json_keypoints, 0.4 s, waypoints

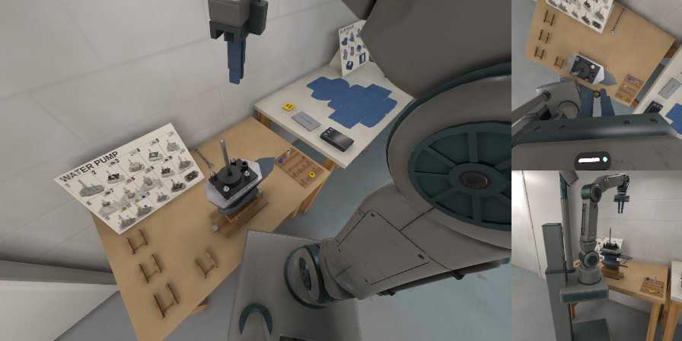R 346 255 568, 1 11 -99, 99 -12 0, 12. Base. Head 9 55. Camera -5 161 739, 57 9 -82, 15 -99 0
{"arm": {"points": [345.1, 241.7, 687.2, 330.1, 256.6, 567.9, 362.2, 252.6, 567.8]}, "base": [0.0, 0.0, 0.000], "head": [0.153, 0.958]}

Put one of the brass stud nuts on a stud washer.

{"arm": {"points": [210.6, 297.2, 659.1, 200.2, 314.2, 539.8, 228.1, 304.5, 539.6]}}
